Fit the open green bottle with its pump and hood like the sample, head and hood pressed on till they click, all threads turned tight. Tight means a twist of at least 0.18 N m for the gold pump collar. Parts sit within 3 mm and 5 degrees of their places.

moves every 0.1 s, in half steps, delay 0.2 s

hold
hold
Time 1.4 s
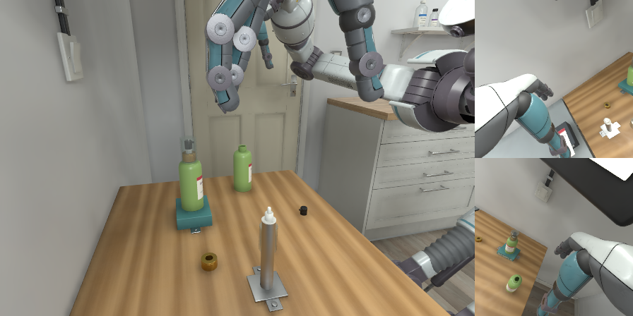C520 R507507466500600500401500483119t521486652i530630654m506630655e576508562 L516510319501600500599499516119t522514652i530370654m506370654e615513255

Li501500500m501500500
Li503500500m502500500
Li503500500m503500500
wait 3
Li501500500
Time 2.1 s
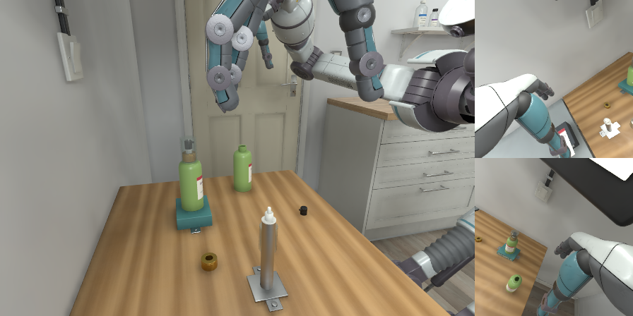C520 R507507466500600500401500484119t521486652i530630654m506630655e576508562 L516510319501600500599499516119t522514652i533371654m509370654e615513255

Li501501501
R509512504495502498500t500503501i500497501m500496500 L500512509500502500500t500497501i500506501m500504500
R523530509487504498500t500507501i500493501m500493500 L500530522500506500500t500493501i500510501m500507500
R533552516476506497500t500510501i500490501m500490500 L501546536500514500500t500490501i500511500m500510500
R539570523463508494500t500511500i500490500m500489500 L503554544500518500500t500489500m500511500
R537582523453510493500t500510500i500490500m500489500 L502558546500522500500t500490500i500505499m500511500
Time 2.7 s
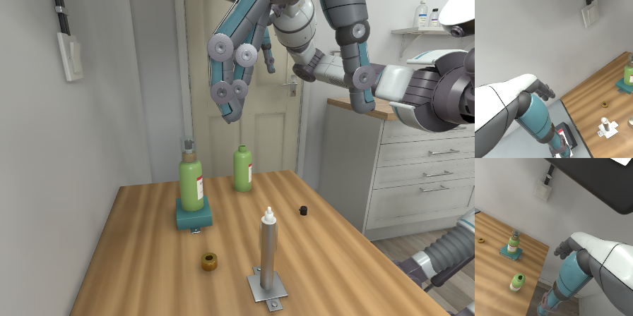C520 R510511466501600494401500485112t521492653i530624655m506625654e579510564 L516514322501600500599499513111t522508653i533380656m509375654e614514255

R532584522446512492500t500501500i500501500m500499500 L502560546500524500500t500490500i500507500m500511500
R524586517443512494500t500513501i500492501m500495500 L501560545500526500500t500490500i500509500m500510500e504524495
R518586513441514495500t500503500i500499500m500498500 L500560543500526500500t500489500i500511500m500511500e500518500
R513586511442514497500t500503500m500495500 L500560543502526499500t500489500i500511500m500511500
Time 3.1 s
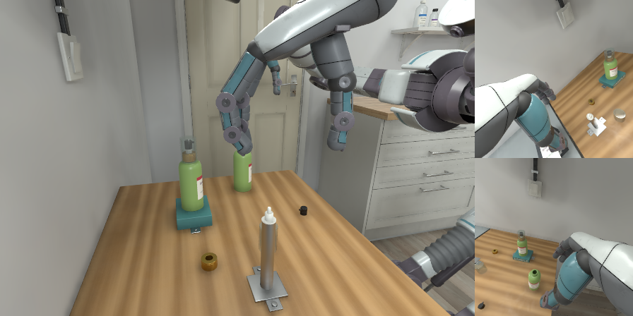C520 R517528469504592460400501493095t522501653i530616655m506616655e602521578 L516527332500600499600500496086t522495653i533389655m509389654e614520255

R506588511440514498500i500500499e615510526 L500560543503526501500t500489500i500511500m500511500
R499592507441516499500 L500562543501524502500t500490500i500511500m500511500
R493590504440516502500t500501500i500500499m500499500 L500562543500522500500t500491500i500511500m500511500
R491574500451514501500t501518500i500491501m500493500 L500548534502516499500t500491500i500506500m500506500
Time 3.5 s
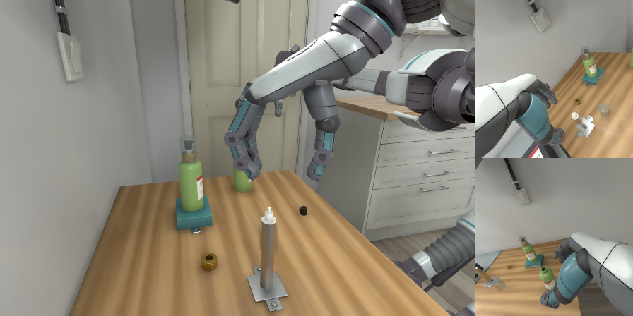C520 R519546470500567426400502502086t522506654i530612655m506611655e629525586 L516540341500600500597500476059t522482653i533403655m509403655e614525255

R489550501469510501500t500499500i500499500m500499500 L500530518502508499500t500492500i500505500m500505500e500508500
R493534499480506501500t500496499m500501500 L499514507t500498499i500504499m500503499
R494528497483504502500t499491499 L500510504500502500500t501485497i499511498m500510498
R492528497483504502500i500501500 L501512506t500499500i500502500m500502500
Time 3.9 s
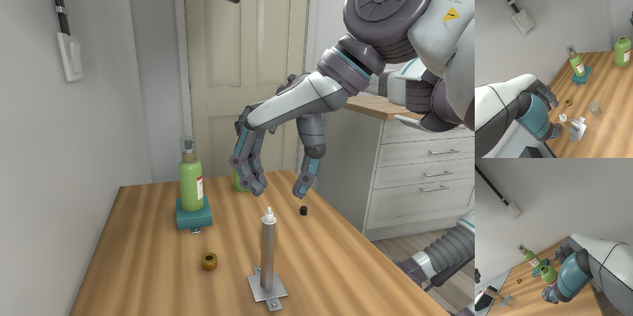C520 R517558469492541409401503510076t522512654i530608655m506608655e637525587 L516549347500600500594500467039t522472653i533412655m509412654e612530255

R493528499485504501500e491514500 L499512507500502500500t500496500i500502500m500502500e501504502
R493528499485504501500 L498510505500502500500t499505501i501496501m500497501
R490524498487506500500 L499506503500502500500
R489522497489504501500
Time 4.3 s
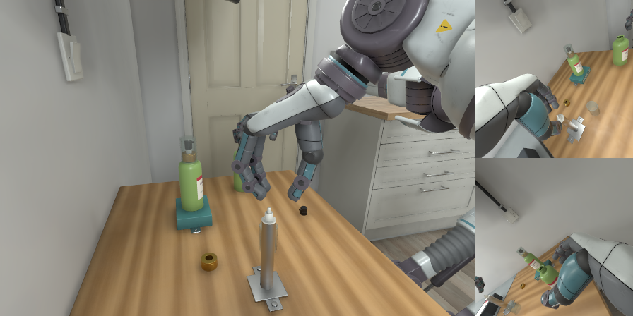C520 R516564468489530405401503512084t521506653i530610655m506610655e635526587 L516551349500600500594500465029t522467652i533417654m509417654e612531256

R491520496491502500500
R492518497489502501500
R492518497489502501500
R493520495491502500500e487524498 Le501500502
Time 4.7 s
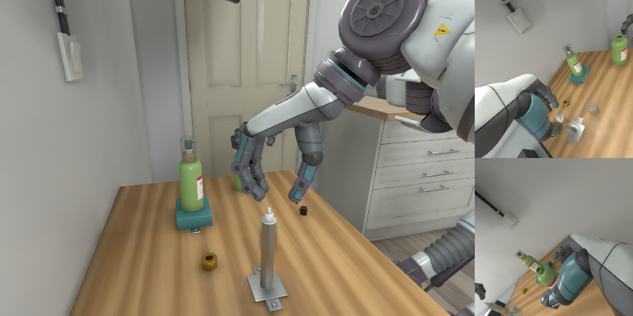C520 R514567467486523404401504515084t521506653i530610655m506610655e632528587 L516552349500600500594500465034t521469653i534415655m509415654e612531256

R491520496491502500500
R488520495489502501500
R488524495488504502500
R485528488488504502500
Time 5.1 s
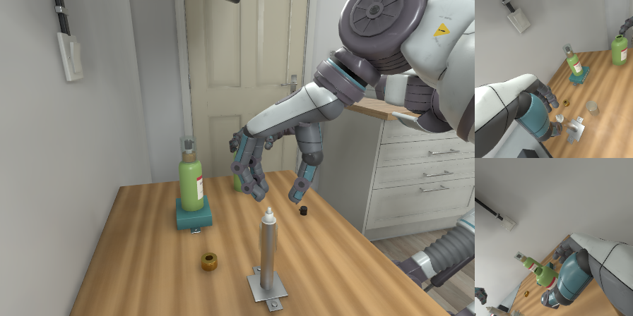C520 R512571466485516402401504516084t521506653i530610655m506610655e629531586 L516552349500600500594500465034t521469653i534415655m509415654e612531256

R480532483488504502500
R485522488491502500500
R495510496496502500500
R500500500
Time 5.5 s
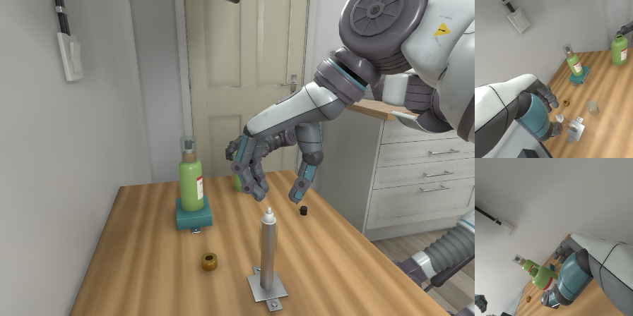C520 R508577464482506402402504518084t521506653i530610655m506610655e620532584 L516552349500600500594500465034t521469653i534415655m509415654e612531256

hold
hold
hold
hold
